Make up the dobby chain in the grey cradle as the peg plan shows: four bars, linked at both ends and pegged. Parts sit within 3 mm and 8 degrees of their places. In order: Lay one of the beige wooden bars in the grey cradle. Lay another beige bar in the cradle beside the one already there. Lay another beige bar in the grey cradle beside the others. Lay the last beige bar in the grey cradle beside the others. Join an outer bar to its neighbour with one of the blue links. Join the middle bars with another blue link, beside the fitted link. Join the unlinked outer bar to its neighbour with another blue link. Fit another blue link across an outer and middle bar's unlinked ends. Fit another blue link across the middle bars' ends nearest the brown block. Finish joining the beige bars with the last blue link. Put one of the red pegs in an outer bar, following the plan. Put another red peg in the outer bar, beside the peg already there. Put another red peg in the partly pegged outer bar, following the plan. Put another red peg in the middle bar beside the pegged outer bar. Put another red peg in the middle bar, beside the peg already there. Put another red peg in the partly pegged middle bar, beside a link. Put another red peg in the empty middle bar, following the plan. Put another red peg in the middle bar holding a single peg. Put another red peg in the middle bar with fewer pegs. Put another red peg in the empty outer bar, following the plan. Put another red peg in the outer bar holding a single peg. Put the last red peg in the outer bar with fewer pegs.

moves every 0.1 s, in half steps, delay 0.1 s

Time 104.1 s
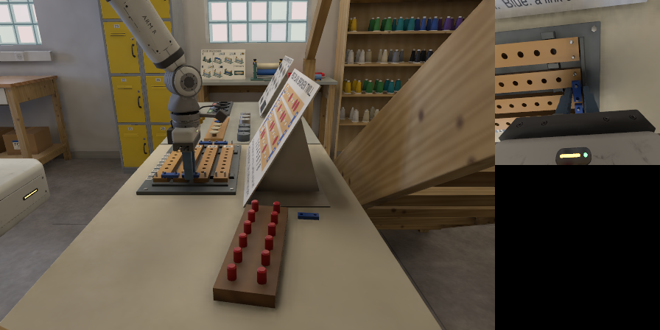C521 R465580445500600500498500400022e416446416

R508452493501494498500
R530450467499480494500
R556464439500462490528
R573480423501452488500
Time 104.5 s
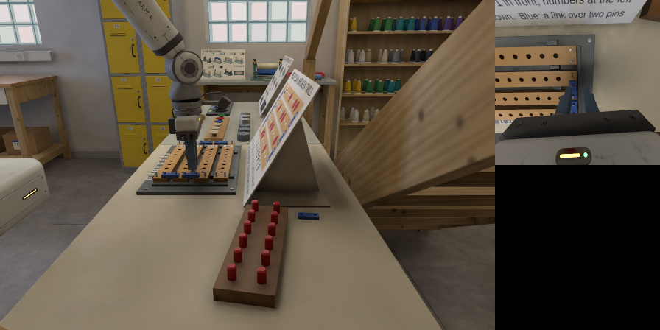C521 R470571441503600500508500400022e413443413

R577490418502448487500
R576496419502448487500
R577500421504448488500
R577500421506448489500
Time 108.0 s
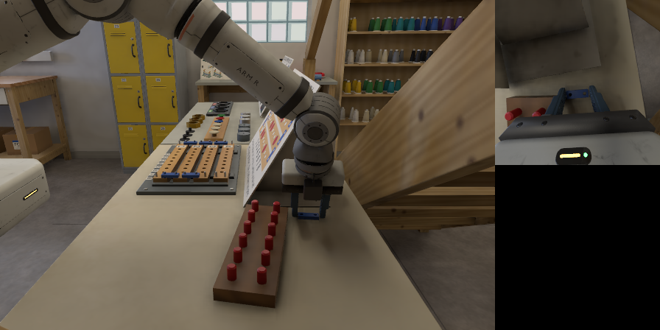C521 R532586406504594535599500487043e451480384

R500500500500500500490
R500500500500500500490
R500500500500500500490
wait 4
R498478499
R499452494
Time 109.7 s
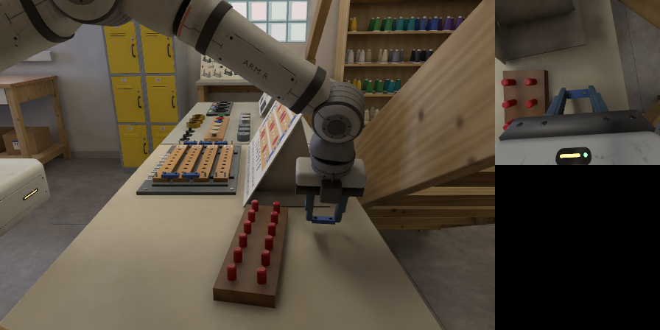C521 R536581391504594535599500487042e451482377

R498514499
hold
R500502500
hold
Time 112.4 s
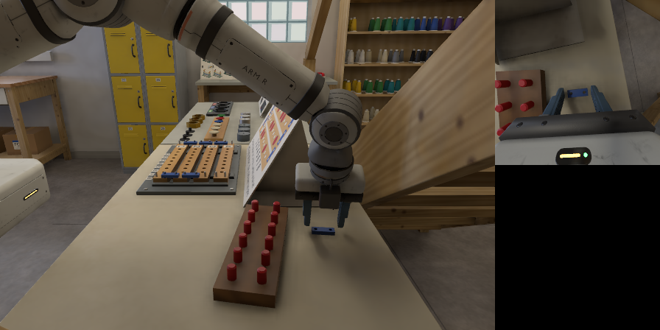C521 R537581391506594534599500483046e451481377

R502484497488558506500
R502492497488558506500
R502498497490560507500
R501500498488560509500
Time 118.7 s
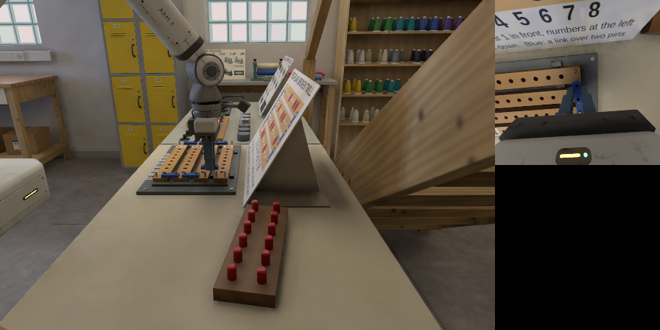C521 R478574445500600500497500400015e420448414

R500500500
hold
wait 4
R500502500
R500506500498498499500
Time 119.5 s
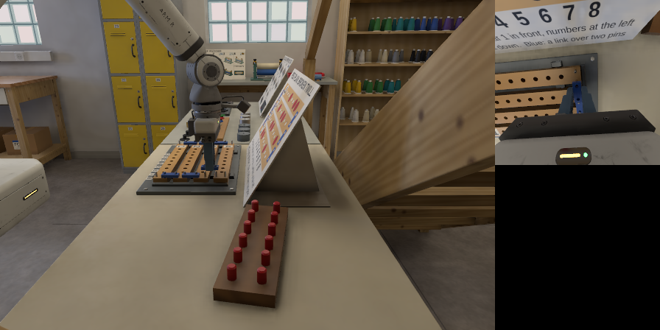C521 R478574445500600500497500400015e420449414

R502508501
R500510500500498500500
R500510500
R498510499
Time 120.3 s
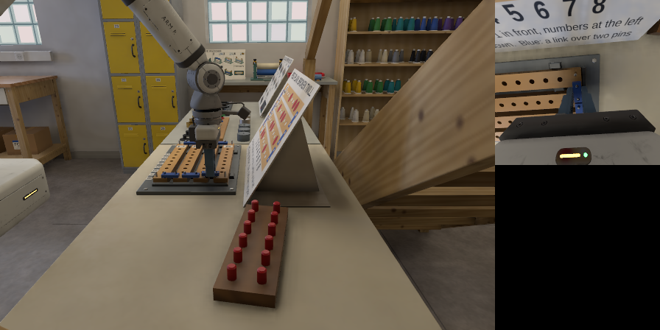C521 R478579445500600500498500400015e422451416

R500506500
R500504500
hold
hold
R500500500
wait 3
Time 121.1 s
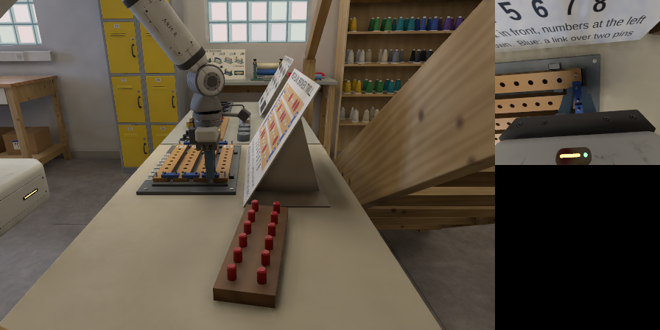C521 R478579445500600500498500400015e422451416

R500500500500500500514
R500502500500500500507
hold
hold
hold
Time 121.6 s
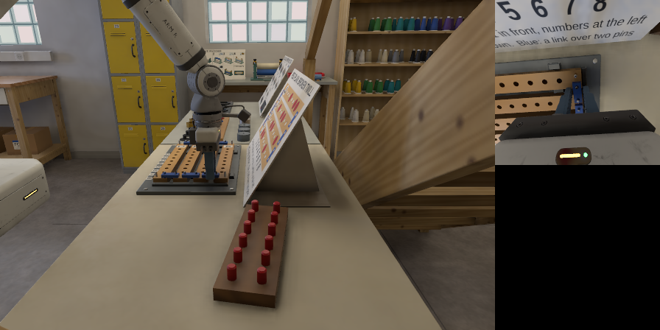C521 R478580445500600500498500400022e423451416

hold
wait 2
R498476499
R501456496500504500500
R511452476500522500500
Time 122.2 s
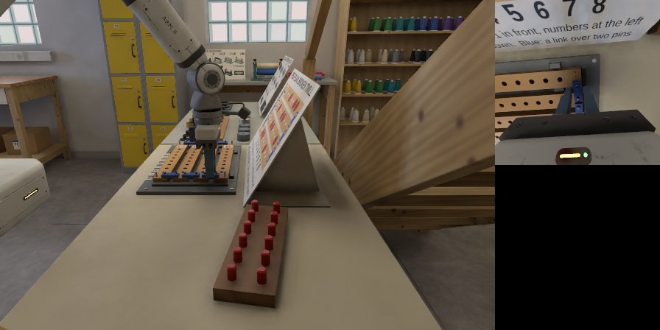C521 R478577445500600500498500400022e422451416

R521464453500542500503
R529480442500554500500
R530490437500556500500
R530496437500558500500
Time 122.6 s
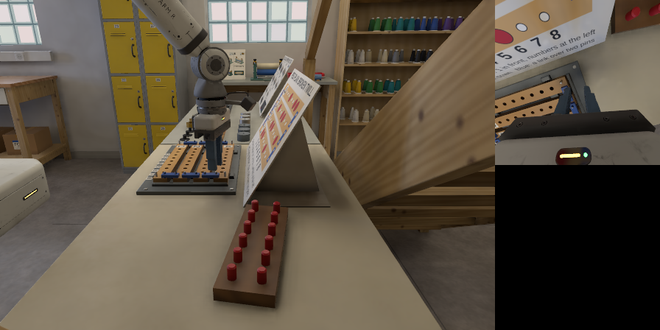C521 R483570435500600500467500405025e420447410

R530500437500558500500
R530500437500556500500
R530500437500556500500
R530500437500556500500
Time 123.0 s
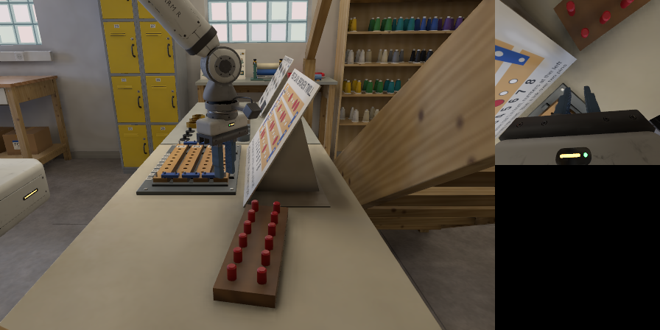C521 R489570422500600500432500427025e423447403

R529500439500556500500
R530500440500556500500
R531500443500556500500
R534498448500556500500
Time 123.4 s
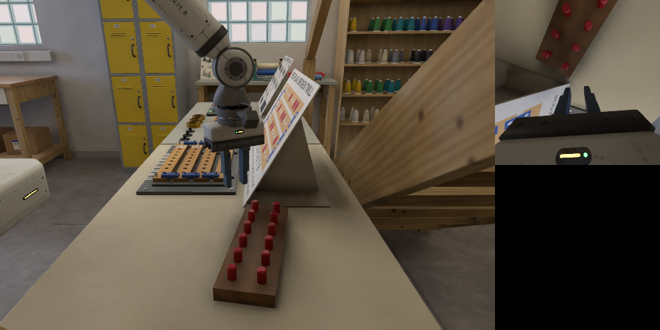C521 R495570409500600500408500461025e427449397

R537500458500554500500
R537502478500546500500
R534506495500536500500
R522512504498520499500
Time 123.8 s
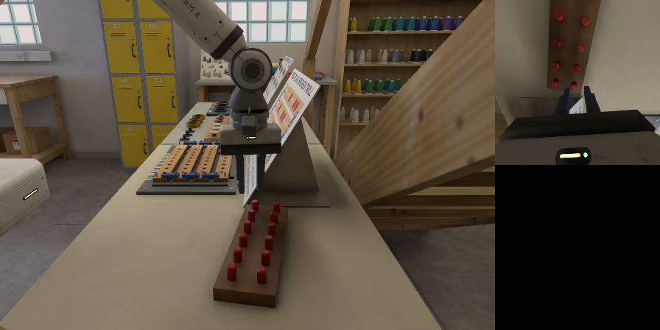C521 R503570402500600501400500497025e431452392

R508516503498508499500
R502512501
hold
R500502500
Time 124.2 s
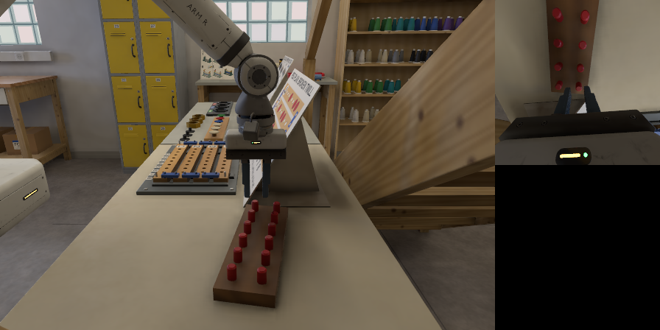C521 R505573402500600500400500503025e433455393

hold
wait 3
R494514501
R493528502
R496534502
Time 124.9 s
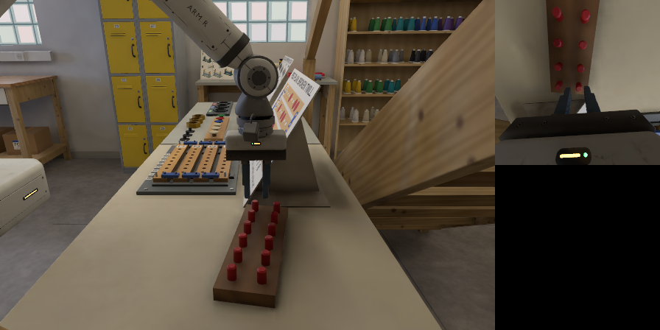C521 R505574402500600500400500503025e434455393

R500530500
R498518499
hold
hold
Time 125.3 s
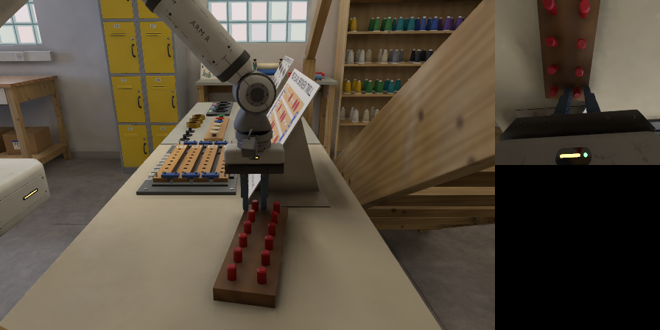C521 R504580403500600500400500503025e436458394

R500498500500500500475
hold
R500500500
hold
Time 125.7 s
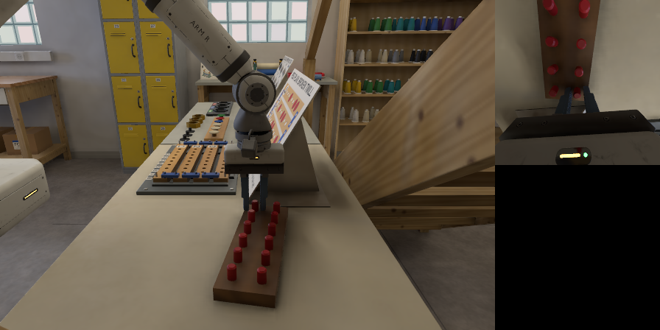C521 R504580403500600500400500503018e436458394

hold
hold
hold
hold
R500476500
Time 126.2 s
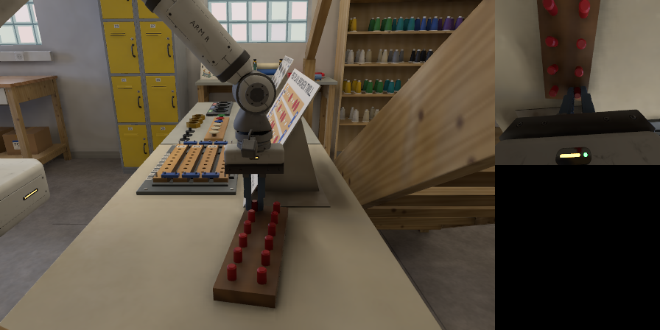C521 R504580403500600500400500503013e436458394

R496450502
R481426508
R463424519
R445448543
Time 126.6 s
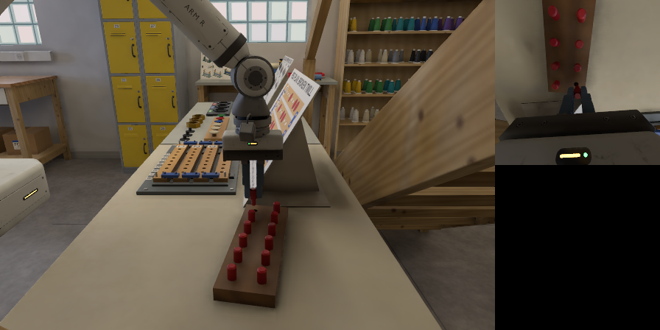C521 R503571403500600500400500503013e431453393

R431480568
R432498587
R442500594
R448500596
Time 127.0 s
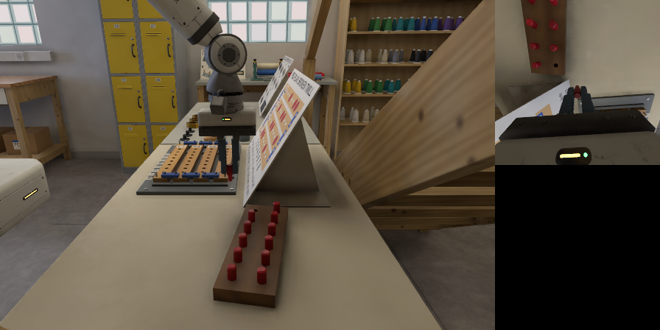C521 R490565416501600499400501503013e421445399

R448500599502500501500
R450500600
R451500601
R452500599
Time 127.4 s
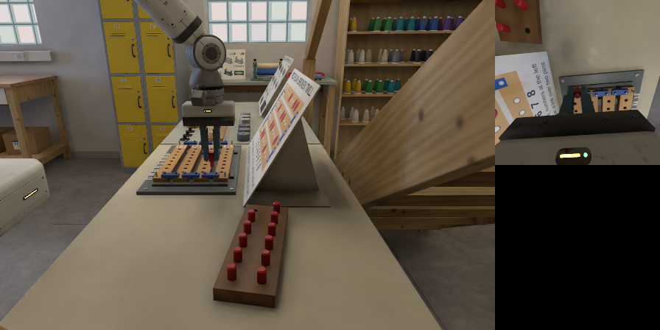C521 R479565437500600499400500503013e416443409

R452500599
R452500599
R452500599
R452500599
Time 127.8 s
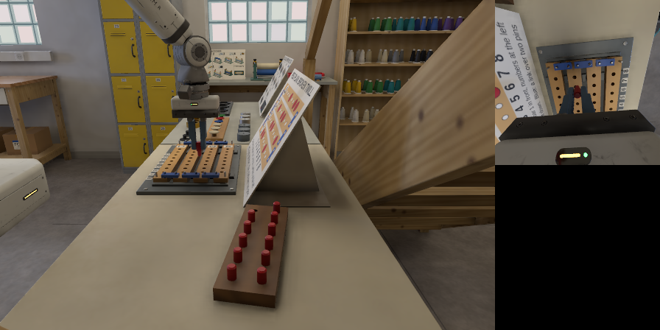C521 R469565458501600499400501503013e411444419

R452500599
R451498601502500501500
R451500601
R452504599
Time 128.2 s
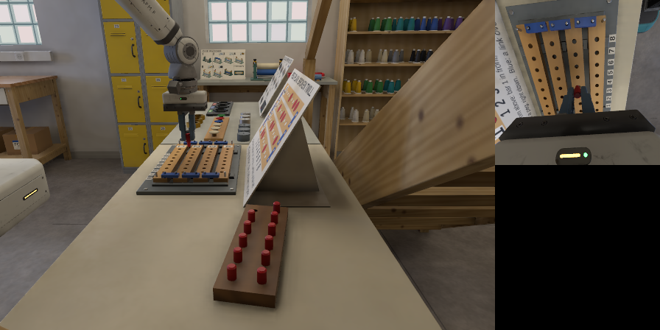C521 R459565479500600499400500503012e407447429

R455510596
R463522579
R472532557
R485532529
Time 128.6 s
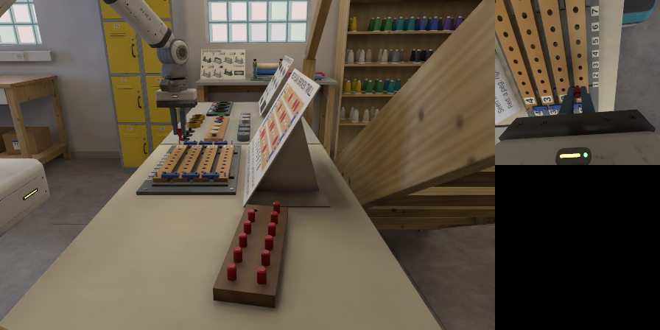C521 R450567499500600499400500503012e404452440

R496524509
R500514500
R501506498
R500502500
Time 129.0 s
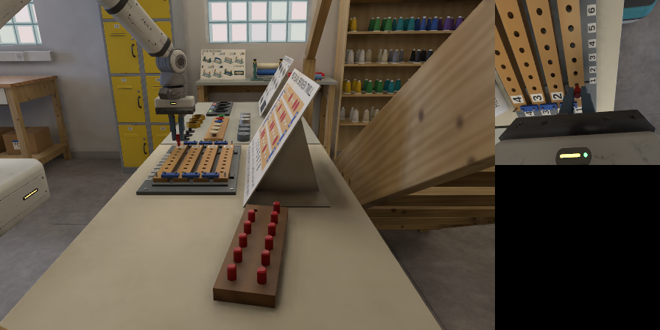C521 R448573503500600500400500503012e404456444

hold
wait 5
R500502500
R500508500
R501510498
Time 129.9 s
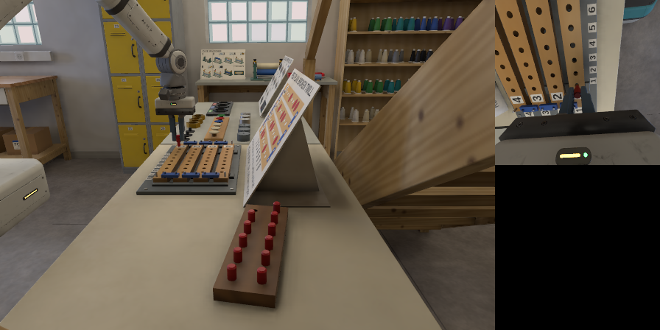C521 R448573503500600500400500503012e404456444

R501512498
R500512500
R500512500
R500512500
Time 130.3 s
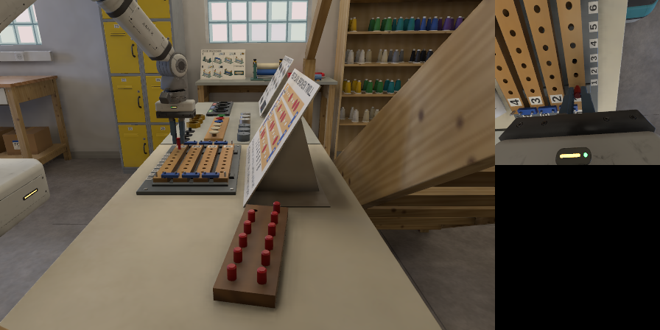C521 R448575503500600500400500503012e405457445

R500510500
R500510500
R500510500
R500510500
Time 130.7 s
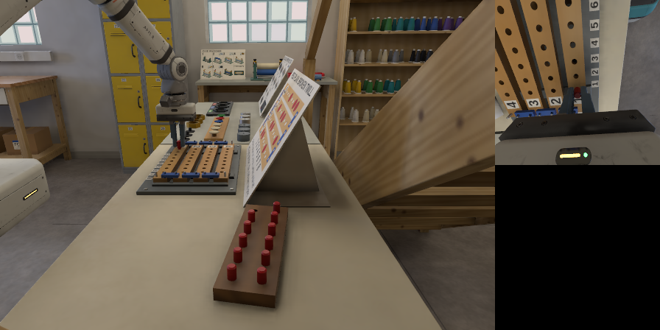C521 R448578503500600500400500503012e406459445

hold
hold
R500500500
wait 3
R500500500500500500514
R500502500500500500509
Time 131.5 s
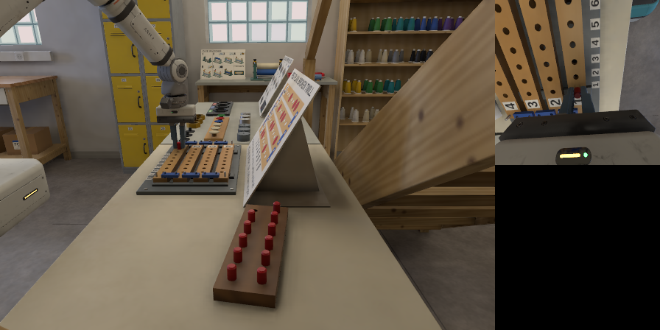C521 R448579503500600500400500503012e406459446

hold
hold
hold
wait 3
R500476497
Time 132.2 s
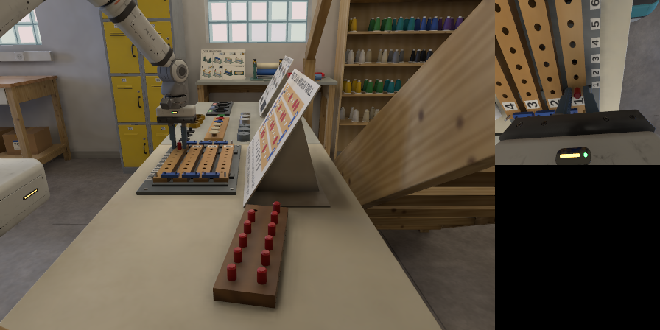C521 R448579503500600500400500503021e406459446

R503456490
R519454459
R537468425500500500503
R547482408
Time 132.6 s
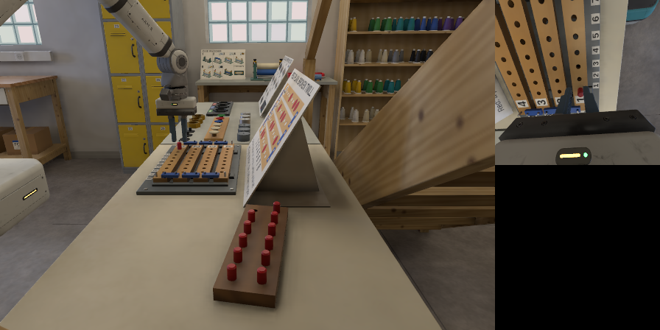C521 R451572497500600500400500503021e405455442

R548492403
R548498403
R549500402
R549500402
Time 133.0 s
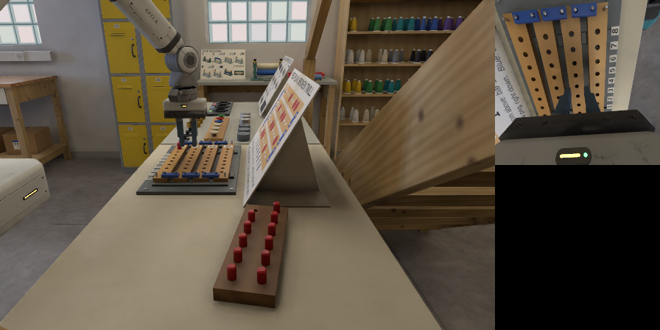C521 R461570477500600501400500503024e409449431

R549500402
R548500401
R548500401
R548498403
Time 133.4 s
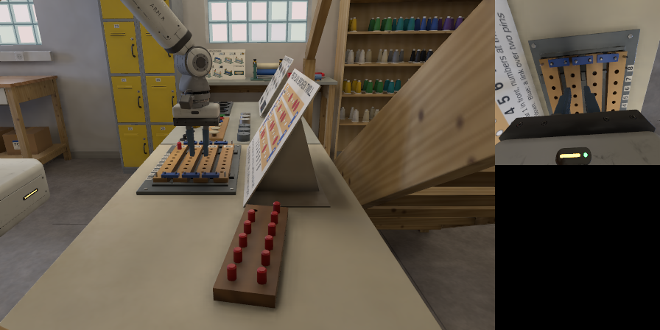C521 R471570456500600501400500503024e414447420

R548498403
R549500402
R548500401
R546500402
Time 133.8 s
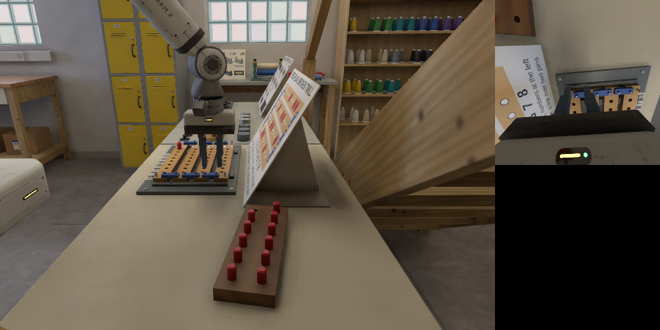C521 R481570435500600501400500503024e419446410

R548500403498500499500
R549500402
R549500402
R546500402
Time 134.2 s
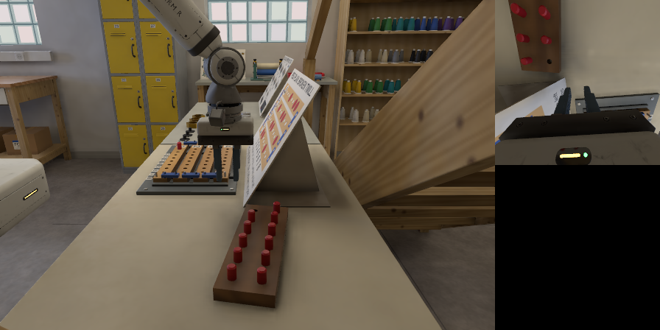C521 R492570414500600501400500503024e424447400

R547500405
R541502419
R532506434
R517512460
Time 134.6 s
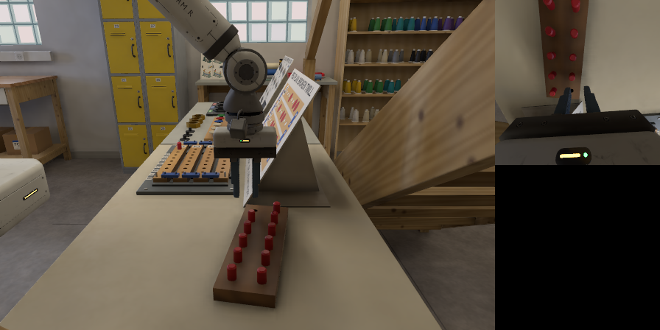C521 R501571396500600501400500503024e430450390

R508514483
R501512498
R500506500
hold
